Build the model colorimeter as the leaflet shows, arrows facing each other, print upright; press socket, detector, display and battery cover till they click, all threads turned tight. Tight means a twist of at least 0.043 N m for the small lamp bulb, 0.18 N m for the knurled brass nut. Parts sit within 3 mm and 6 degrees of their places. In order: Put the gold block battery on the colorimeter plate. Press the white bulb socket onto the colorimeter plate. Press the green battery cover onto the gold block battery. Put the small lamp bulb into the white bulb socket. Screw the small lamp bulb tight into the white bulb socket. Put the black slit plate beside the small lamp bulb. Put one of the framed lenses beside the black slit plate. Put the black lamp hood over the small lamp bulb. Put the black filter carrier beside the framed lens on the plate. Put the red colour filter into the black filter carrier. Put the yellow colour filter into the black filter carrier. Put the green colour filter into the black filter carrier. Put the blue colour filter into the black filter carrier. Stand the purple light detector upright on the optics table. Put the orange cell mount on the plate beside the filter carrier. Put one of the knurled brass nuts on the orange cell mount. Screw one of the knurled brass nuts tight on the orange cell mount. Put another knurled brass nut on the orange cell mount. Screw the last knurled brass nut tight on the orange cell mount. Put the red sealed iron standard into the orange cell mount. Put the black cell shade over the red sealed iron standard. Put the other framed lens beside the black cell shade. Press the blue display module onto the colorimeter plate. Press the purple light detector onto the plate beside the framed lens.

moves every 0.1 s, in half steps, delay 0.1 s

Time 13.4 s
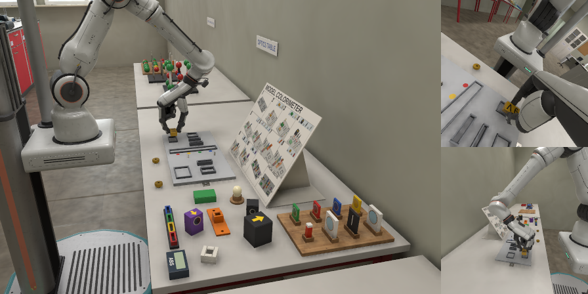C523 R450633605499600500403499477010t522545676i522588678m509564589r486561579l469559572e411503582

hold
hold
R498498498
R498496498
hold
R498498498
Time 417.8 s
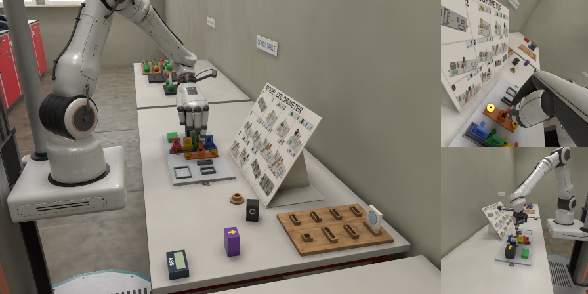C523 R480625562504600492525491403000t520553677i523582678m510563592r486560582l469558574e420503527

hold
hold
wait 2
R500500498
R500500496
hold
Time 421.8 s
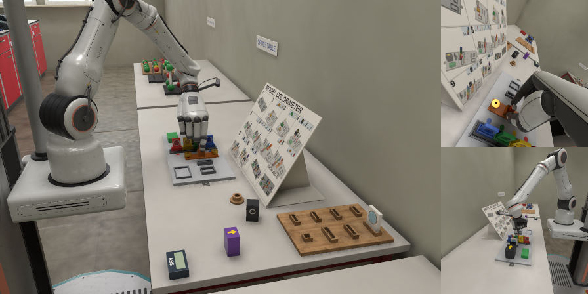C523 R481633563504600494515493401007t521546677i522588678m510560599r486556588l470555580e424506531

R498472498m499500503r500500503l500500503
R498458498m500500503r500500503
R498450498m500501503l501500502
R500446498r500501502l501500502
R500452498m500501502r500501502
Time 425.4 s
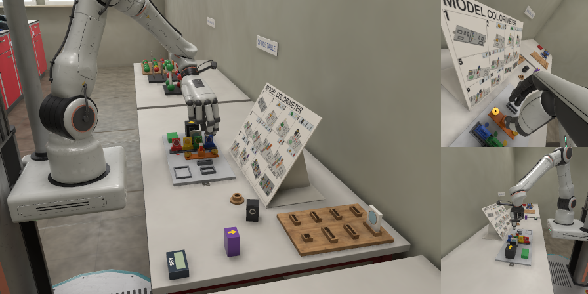C523 R487618563503600498543496410038t521535677i534595678m509594678r486557594l470555585e418499521

R508504500500486502500t500505500r500500501
R508506498500486502500t500504500r500500501
R508508498502488500500t500502500i500499500m500499500
R508510498502488500500t500505499i500497499m500497499r500501497l501501498
R510510500502486500500t500501500i500499500m499500500r500501500l501500500
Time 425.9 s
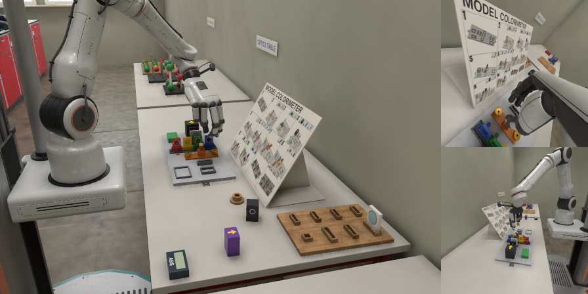C523 R489620564502600499553498416033t521539676i534592678m509593678r486557594l469555584e418499519

R510514500502486500500t500503500i500499500m500499500r500500499l500500499
R508514498500488502500t500499501i500502501m500502501r500499502l500500502
R508518498500490502500l500500501
R506520500502490500500t500499500i500501500m500501500r500500501
R504522500502490500500
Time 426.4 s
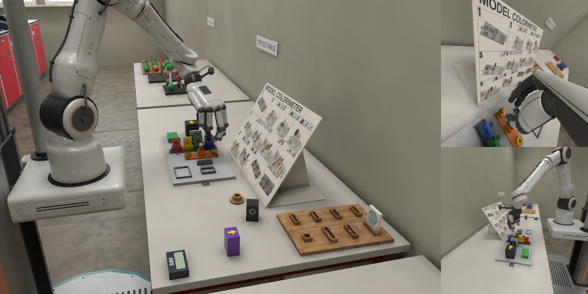C523 R492625564500600499564499423031t521540677i534592678m509593678r486557594l470555584e419499520

R504522498
R504518498500496500500
R502514498
R500512498
R498510498
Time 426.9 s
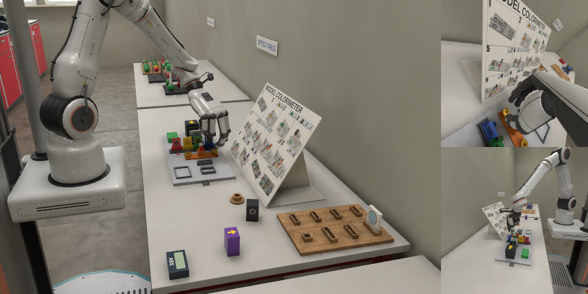C523 R493630564500600500567500426031t521540676i534592678m509593678r486557594l470555584e420500522

R498506498
hold
hold
hold
R500508500
R500520500
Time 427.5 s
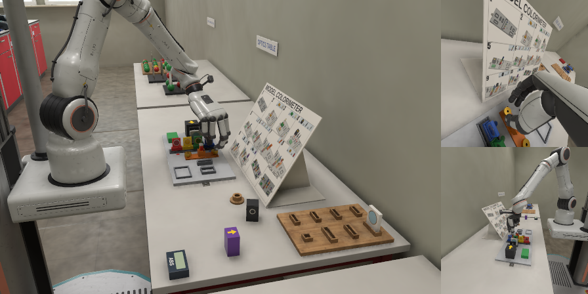C523 R493632564500600500567500426031t521540676i534592678m509593678r486557594l470555584e421500522

R498524502
R498522500
R498516500
R500510498
hold
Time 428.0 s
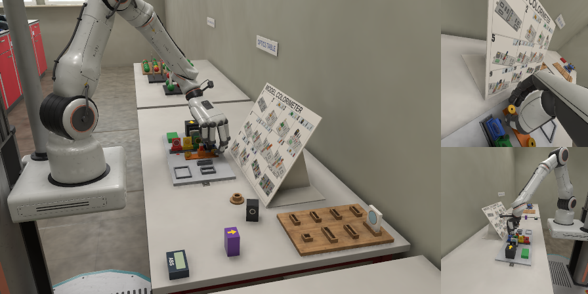C523 R493637565500600500567500426031t521540676i534592678m509593678r486557594l470555584e423503525

hold
R498498498t500503500i500497500m500498500
Rt500505500i500495500m500496500
Ri500495500m500496500
Rt500504500i500495500m500495500
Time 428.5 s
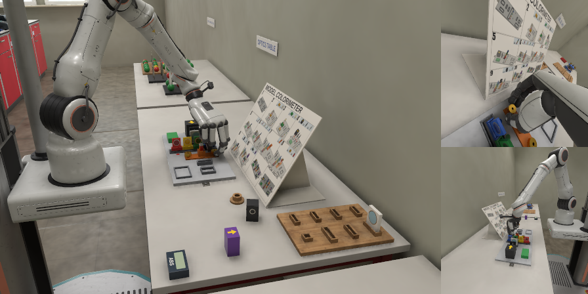C523 R493638565500600500567500426024t521544676i534588678m509590678r486557594l470555584e423503525

Rt500504500i500495500m500496500
Rt500499500i500495500m500495500
Rt500507498i499496499m500497499
Rt502526491i498488495m499489495r500501497l501501497
Rt505542482i496480491m499482490r500500496l501501496
Rt506546478i496478490m499479489r500500496
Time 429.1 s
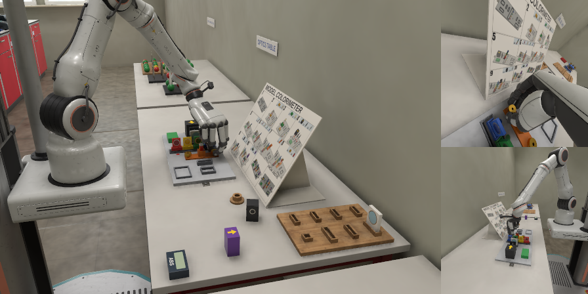C523 R493638565500600500567500426016t521547676i534583678m509585678r486557593l470556584e423503525

Rt507545479i496478491r500500496l501501496
R500496498502508500500r500500496
R500498498502518500500r500501496l500501497
R500498498500522500500r500501496l500501497
R500498496500522500500
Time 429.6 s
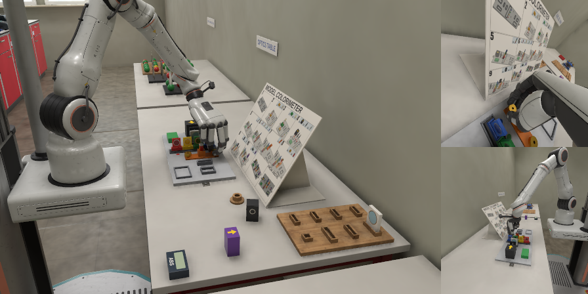C523 R493638565500600500563500422013t520549675i535582677m509585677r486557586l470558578e424503526

R500498496500522500500m499478489r499501496l500501497
R500498496500522500500
R500498496500522500500t510545479r499501497l500501497
R498498496500522500500
R498498496500522500500t511545479r500502499
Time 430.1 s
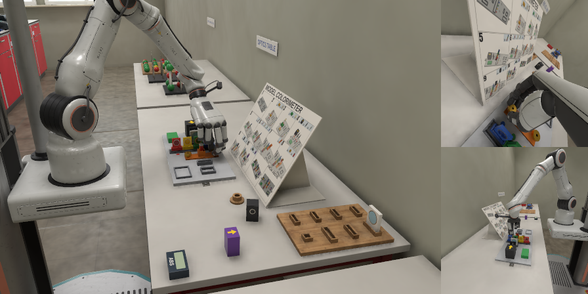C523 R493638565501600500545500411013t518549675i535581677m510586677r486559580l469559573e427507530

R498498496500522500500
R498498496500518502500
R498498496500512502500
R498498496500508500500t513545479m497476488r499501499
R498498496500508500500
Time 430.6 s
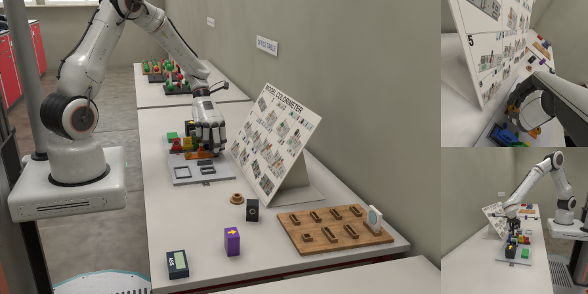C523 R493638565500600500531500405013t518549675i535580677m510586677r486560580l469560572e429509532

R498498494500508500500
R498498494500510500500
R496498494500514500500
R496498494500518500500
R498498494500516500500i494479491m502479490
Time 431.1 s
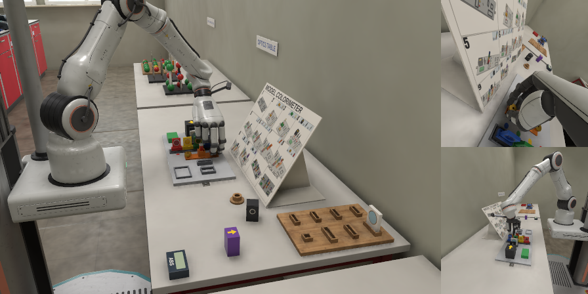C523 R493638566501600500523499403010t522551675i535581677m505584677r485561579l469560572e431510533

R496498494500512502500
R496498494500510500500
R498498494500510500500
R496498494500508500500
R496498494500508500500
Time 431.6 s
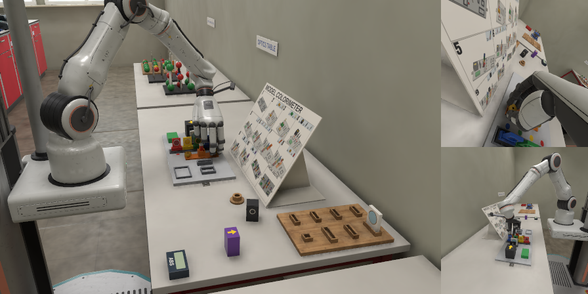C523 R493638566501600499513499401011t522550675i535580677m507585677r485561579l469560572e432512534

R496498494502510500500
R496498494502510502500
R496498494500508502500
R496498494500508500500
R496498494500510500500
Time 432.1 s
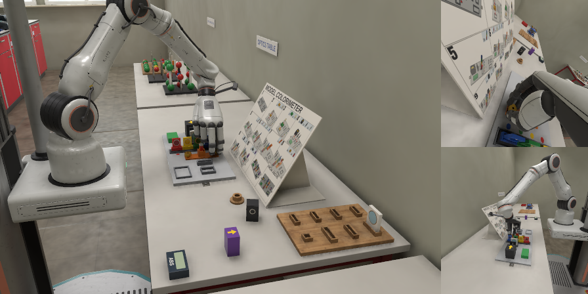C523 R493638566500600500508500400011t522550675i536580677m507585677r485561579l469560572e433512534

R496498494500510500500
R496498494500510500500
R496498494500510500500
R496498494500508500500t509543480m500477488
R496498494500508500500
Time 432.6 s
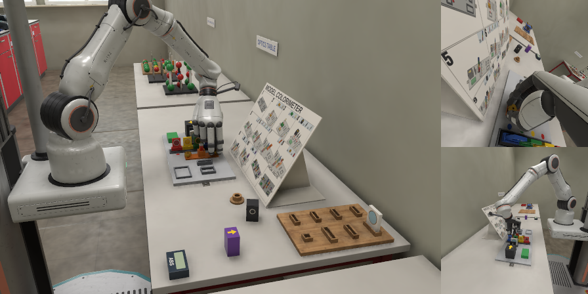C523 R493638566501600500501500400011t521550675i535580677m507585677r485561579l469560572e434513534

R496498494500510500500
R494498494500510502500
R494498494500510502500
R498498498500500500500
hold
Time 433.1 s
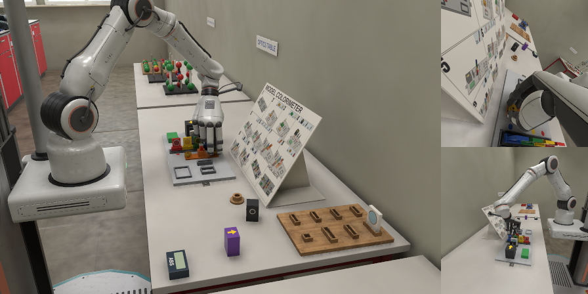C523 R493638566500600499494500400011t520550675i535580677m507585677r485561579l469560572e436514535

Rt511543480i493479491
hold
hold
R498498498500500500500
hold
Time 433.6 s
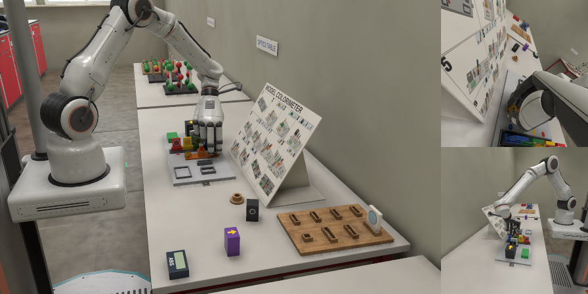C523 R494638566501600499497499400012t520550675i533582678m507586677r485561579l469560572e435514535

hold
hold
R498498498
R498498498500500500500
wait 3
Rt508529489i497485494m501483492
Rt502507498i499496499m500496499r501500500l499500500
Rt500499500i500501500m500501500
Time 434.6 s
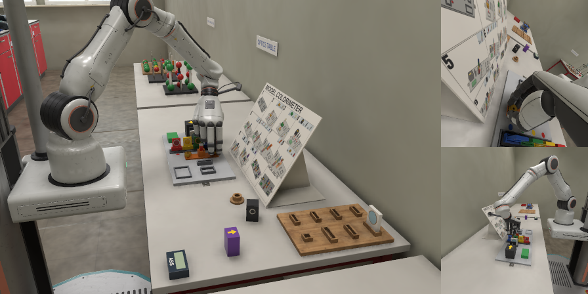C523 R494638566501600498498499400012t520550675i533582678m507586677r485561579l469560572e435514535

Rt500499500i499502500m500501500
Rt500499500i499502500m500501500
Rt500499500i499501500m500502500
Rt501493500i500507500m500507500r500499502l501498503
Rt502492500i500508499m502508499r500495505l501499503
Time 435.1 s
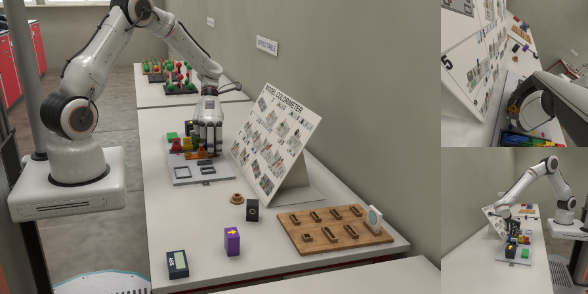C523 R494638566501600499497499400020t520546676i533586678m507589678r486561579l468559572e435514535

Rt501495501i501507500m502505500r499497508l502498507
Ri501502500m502499500l501499504
R500496498r500500504l502497505
R498492498502502500500i500499500r500500503l501498504
R496484498r500500503l501498504
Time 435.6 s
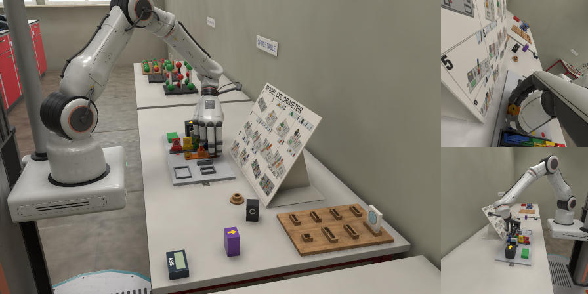C523 R494638566501600499497499400032t521540677i534593678m509594678r486557588l469556579e435514535

R496476496r500500503l500500503
R498470498500502500500r500500503
R500472498l500501502
R500478498500500500500
Rr500500501
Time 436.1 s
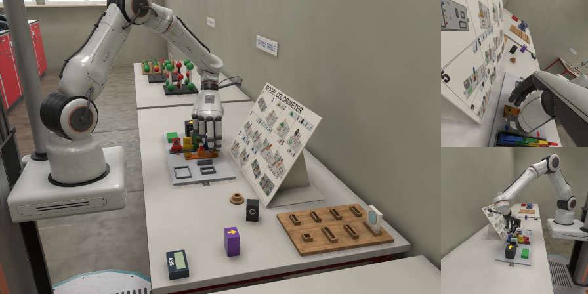C523 R493632566500600500496500400032t521540677i534593678m509593678r486557593l470555584e434512533

hold
hold
hold
R492478496500496500500
R482458494500490500500
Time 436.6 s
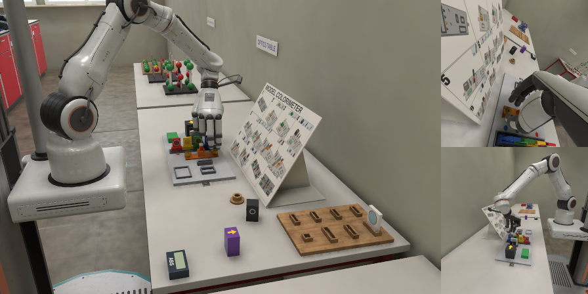C523 R493631565500600499496499400032t521540677i534593678m509593678r486557594l470556585e433511532

R466454490500480500500
R452466488500472500500
R444478486500468500500
R444488486500468500500
R446502486500468500500
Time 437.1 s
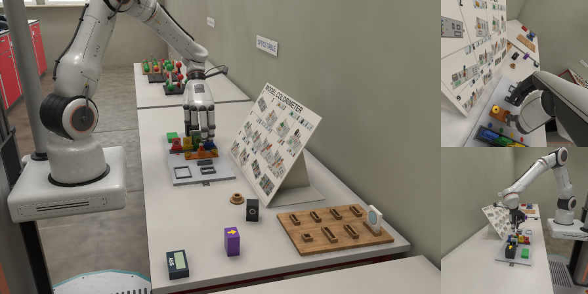C523 R484622563501600500516500401032t521540677i534593678m509593678r486557594l470556585e422502525

R444512486500468502500
R448524486500472502500
R456534488500476500500
R472538492500484500500
R486530496500492502500
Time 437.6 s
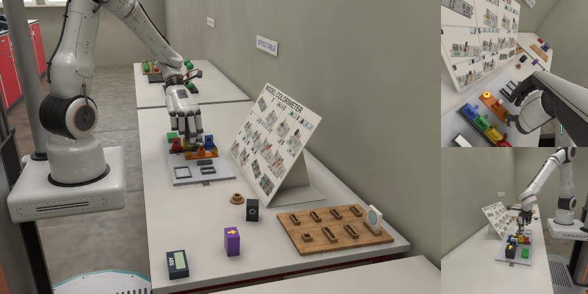C523 R469628560501600500544500410032t521540677i534593678m509593678r486557594l470556585e413497519

R496518496
hold
hold
hold
R500508498
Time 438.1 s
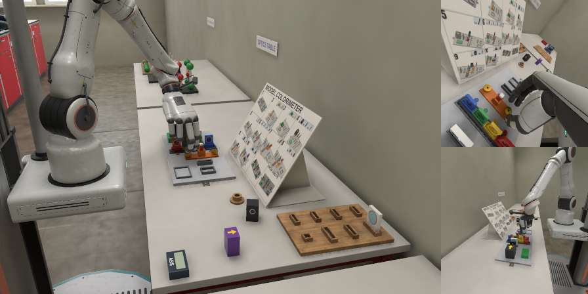C523 R469632559500600500546500411032t521540677i534593678m509593678r486557594l470556585e413498520

R500518498
R498524498
R498522498
R500516498
R500510498
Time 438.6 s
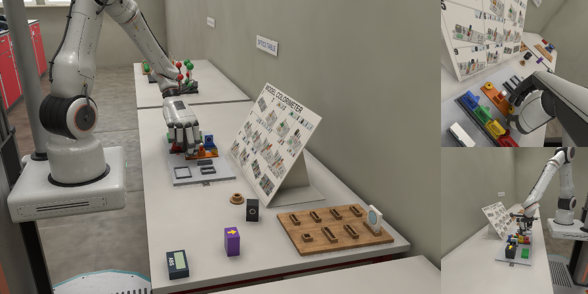C523 R468637559500600500546500411032t521540677i534593678m509593678r486557594l470556585e415499523

hold
R500500498
hold
Rt500506500i500495500m500496500
hold
Rt500505500i500495500m500496500
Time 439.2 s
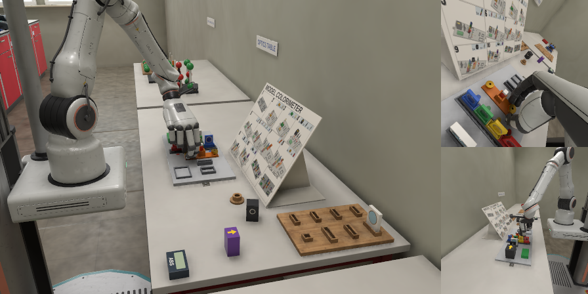C523 R469638559500600500546500411024t521544677i534589678m509590678r486557594l470556585e415499523

Rt500505500i500495500m500496500
Rt501500500i500495500m500496500
Ri500499500m500495501
Rt502519494i498492497m499493497r500501498l501500498
Rt504537486i497484494m499486493r500500496l501500496
Rt504543482i497480492m499483490r500500496
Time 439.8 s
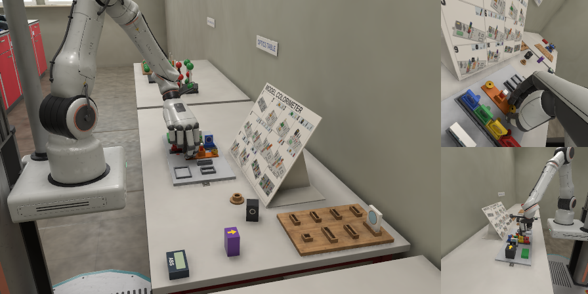C523 R469638559500600500546500411018t522546677i534585678m509585678r486557593l470556584e415499523

Rt504543481i497479492m499482491r500500496l501501496
R500498496500504500500t505546479i495477491m499480490r500500496l501501496
R500498496500512500500t505546478i495478491r500501496
R500498496500520500500r500501496l500501497
R500498496500522500500r500501496l500501497
